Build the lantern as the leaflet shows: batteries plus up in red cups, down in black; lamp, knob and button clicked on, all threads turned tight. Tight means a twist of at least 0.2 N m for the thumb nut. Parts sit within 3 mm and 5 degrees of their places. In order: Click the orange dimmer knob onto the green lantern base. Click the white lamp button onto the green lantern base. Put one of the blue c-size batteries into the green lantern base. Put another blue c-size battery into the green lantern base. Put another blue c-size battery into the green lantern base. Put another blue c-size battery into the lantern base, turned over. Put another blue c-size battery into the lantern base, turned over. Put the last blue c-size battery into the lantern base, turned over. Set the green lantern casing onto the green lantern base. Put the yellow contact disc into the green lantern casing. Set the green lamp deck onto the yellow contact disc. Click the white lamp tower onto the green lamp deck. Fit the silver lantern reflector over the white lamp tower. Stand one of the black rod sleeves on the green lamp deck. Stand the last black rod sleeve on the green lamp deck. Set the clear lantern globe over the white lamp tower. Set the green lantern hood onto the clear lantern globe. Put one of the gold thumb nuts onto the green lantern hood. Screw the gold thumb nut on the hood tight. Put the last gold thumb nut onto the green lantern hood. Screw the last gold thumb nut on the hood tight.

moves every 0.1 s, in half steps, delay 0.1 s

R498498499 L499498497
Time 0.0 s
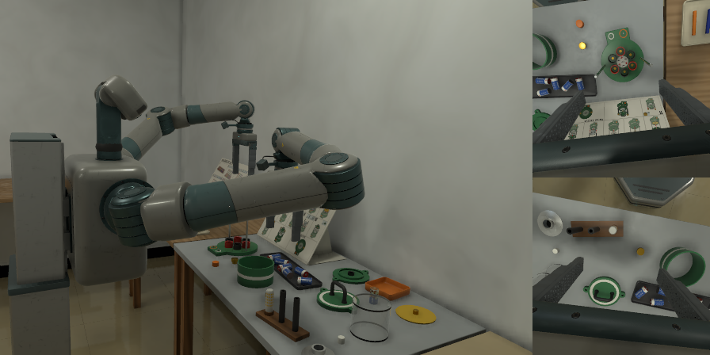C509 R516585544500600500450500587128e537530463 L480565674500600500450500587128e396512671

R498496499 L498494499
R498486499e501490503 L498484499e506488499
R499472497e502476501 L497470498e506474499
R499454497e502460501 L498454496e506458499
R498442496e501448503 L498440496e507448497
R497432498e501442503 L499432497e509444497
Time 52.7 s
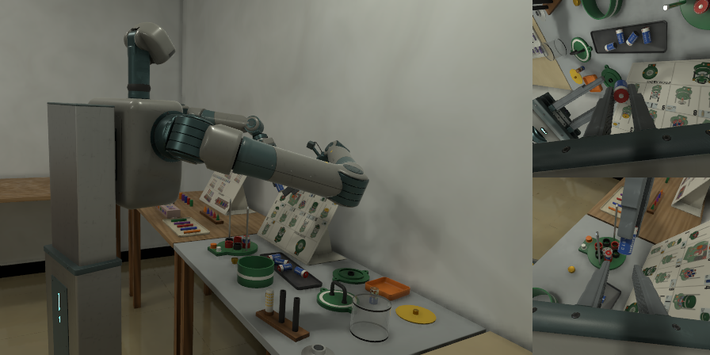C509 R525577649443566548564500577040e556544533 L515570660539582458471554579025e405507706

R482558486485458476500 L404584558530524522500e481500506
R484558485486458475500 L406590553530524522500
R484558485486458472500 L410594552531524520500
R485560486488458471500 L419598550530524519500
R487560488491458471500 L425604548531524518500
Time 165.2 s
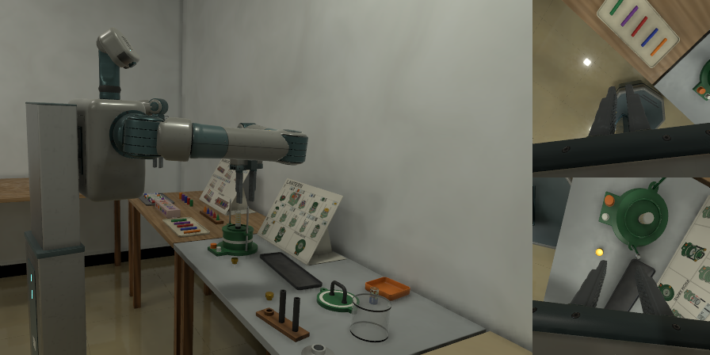C509 R485586648500600501574499568050e519524572 L382567719500600500598500481016e299513727

R543522364
R541522364
R541522364
R541522364
R541522364
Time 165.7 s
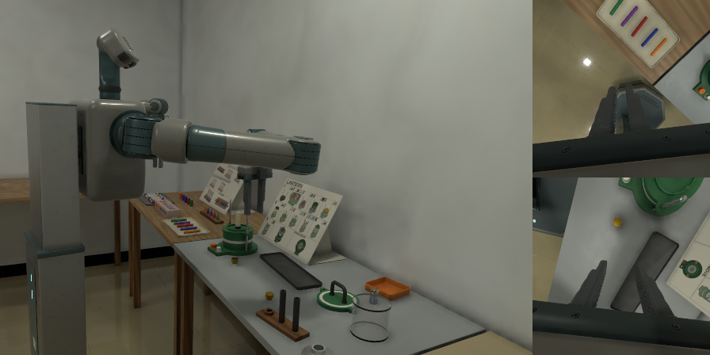C509 R494591620500600501574499568050e525527544 L382567719500600500598500481016e299513727

R541522364e490502353
R541522366e482498353
R541522366
R541522366
R541522366
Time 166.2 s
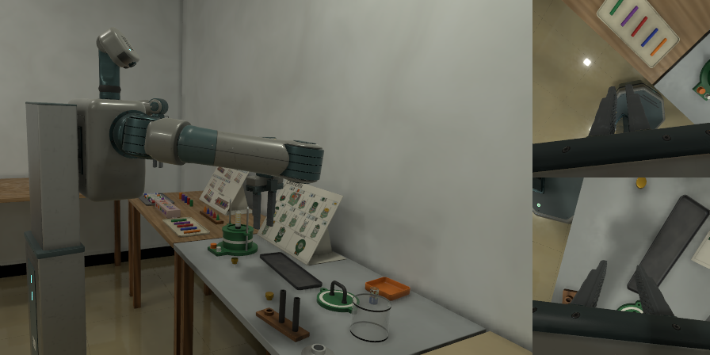C509 R503596593500600501574500568050e523528513 L382567719500600500598500481016e299513727

R541522366
R541520366
R541520366
R539522366
R541522366
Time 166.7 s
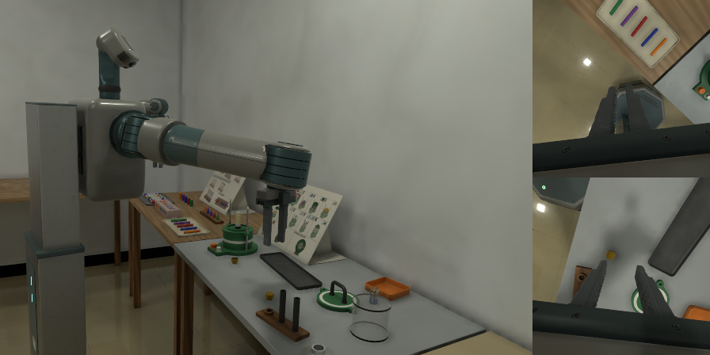C509 R512600566500600501574500568050e512527483 L382567719500600500598500481016e299513727

R541522366
R541520366
R541520368
R541520368
R541522368
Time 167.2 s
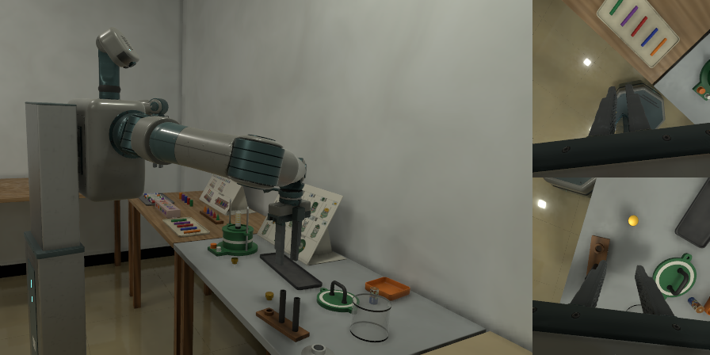C509 R521605538500600500574500568050e495523461 L382566719500600500598500481016e299513728

R541524366
R539526368e437478449
R539532370e444486457
R539540372
R538550376
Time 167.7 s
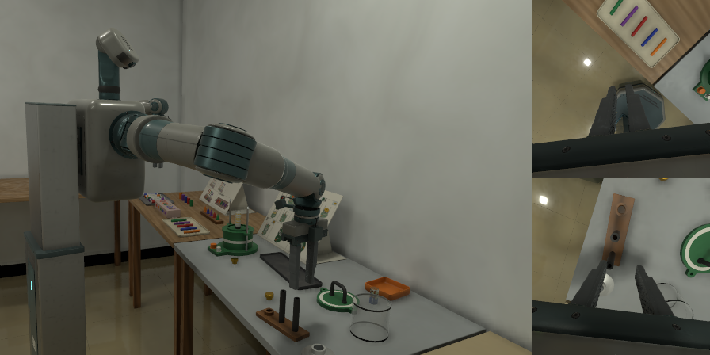C509 R529611511499600500574500568050e481517448 L382567719500600500598500481016e299513728

R536556378
R532560389
R529560405
R519558435
R510550462
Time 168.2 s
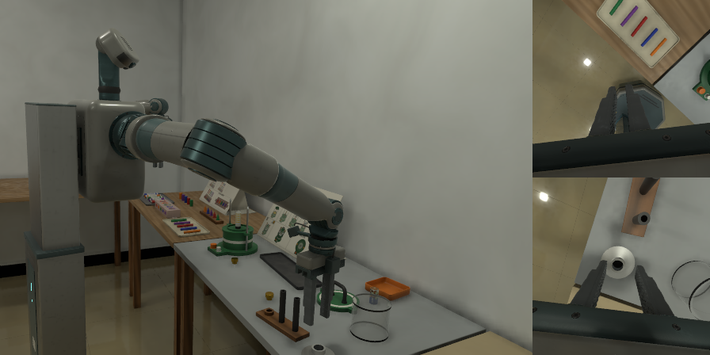C509 R537623489499600501574500568050e476516445 L382566719500600500598500481016e299514728

R503534486
hold
R498504498
hold
hold
R500514502
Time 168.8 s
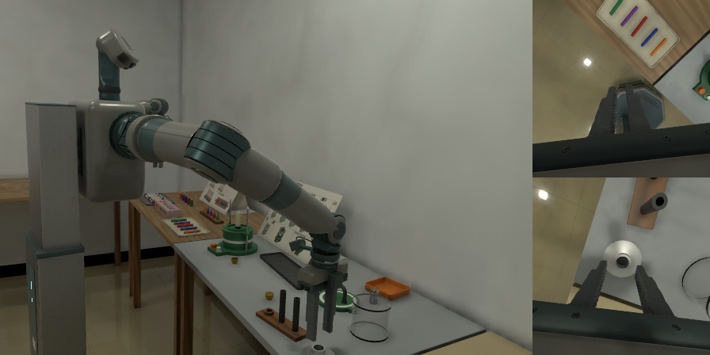C509 R538629486500600500574500568050e477517446 L382566719500600500598500481016e299514728

R500532502
R500544504
R500546502
R498540502
R498534500
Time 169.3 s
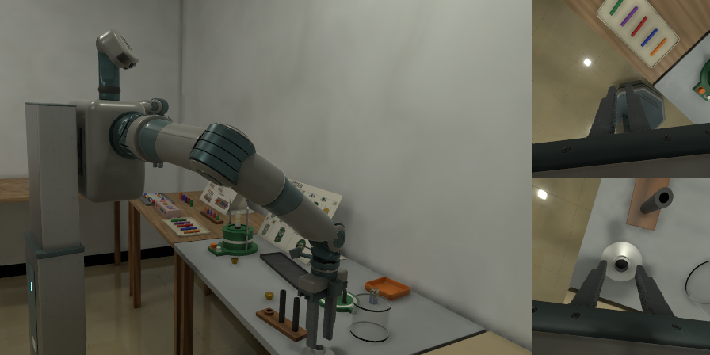C509 R538635486500600500574500568050e480519448 L382566719500600500598500481016e299514728

R498520500
R498510500
hold
hold
hold
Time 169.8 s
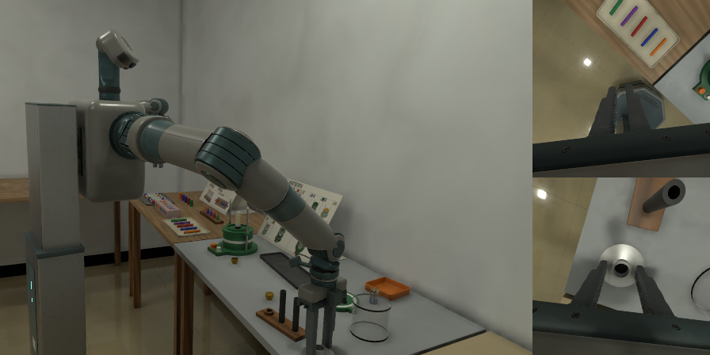C509 R538640486500600500574500568050e482520449 L382566719500600500598500481016e299514728

hold
hold
R498498502
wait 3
R498498500500500500460
R498498500500500500460
R498498500500500500460
R498498500500500500490
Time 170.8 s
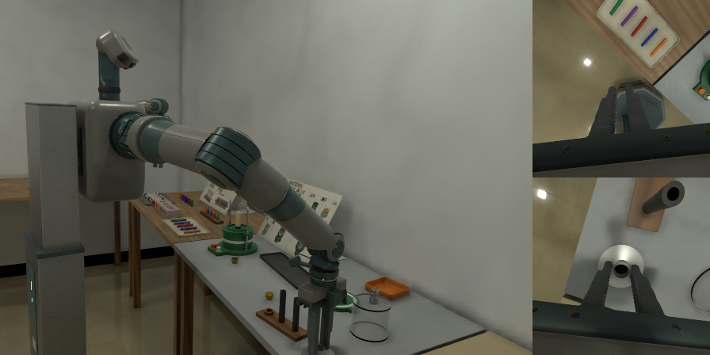C509 R538640486500600500574500568033e482520449 L382566719500600500598500481016e299514728

R498494500500500500490
R498476500500500500490
R498450500
R498420500
R498398502e461480472
R496380508e457482472
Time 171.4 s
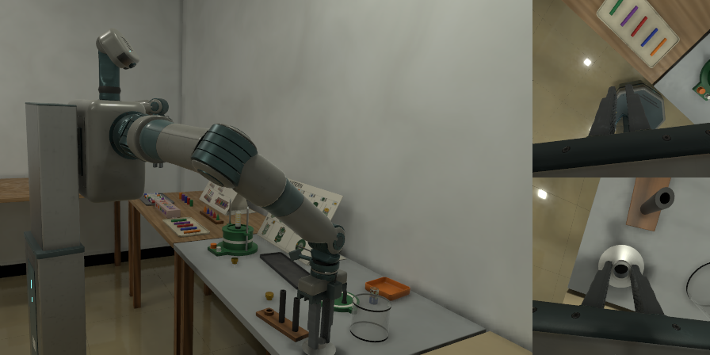C509 R538634486500600500574500567033e480518447 L382566719500600500598500481016e299514728

R491374522500500500500e463488478
R481388549
R472412581
R464440608
R460458624
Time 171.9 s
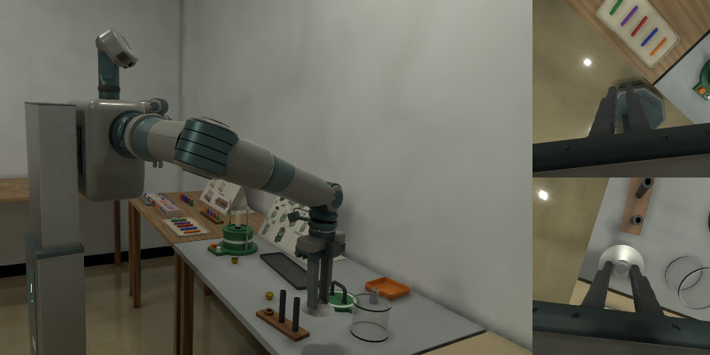C509 R536611493501600500574500567033e473515443 L382566719500600500598500481016e299513728

R457470632
R455474632
R455476632
R455476632
R455476630
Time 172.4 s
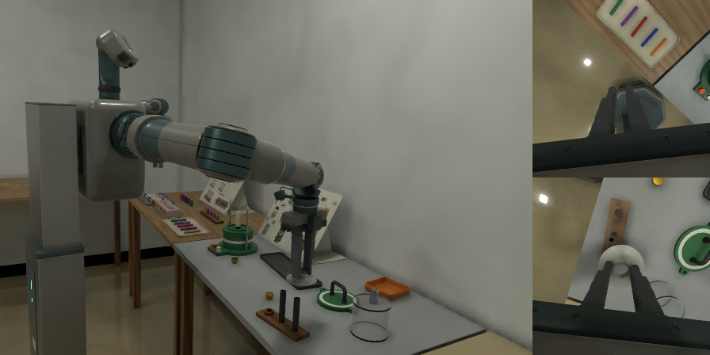C509 R527604519500600499574500567033e483518450 L382567719500600500598500481016e299513728

R455476630
R455476630
R455476632e585520590
R455476632
R457476632
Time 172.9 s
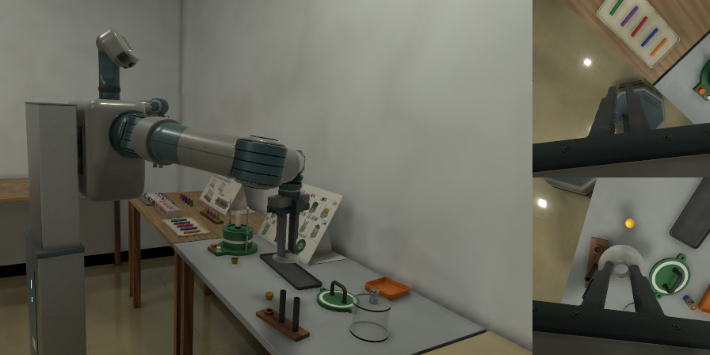C509 R518600547500600500574500567033e499523464 L382567719500600500598500481016e299513728

R457476630
R455476632
R455474630e569510634
R455474632e563506639
R455476630e555502647
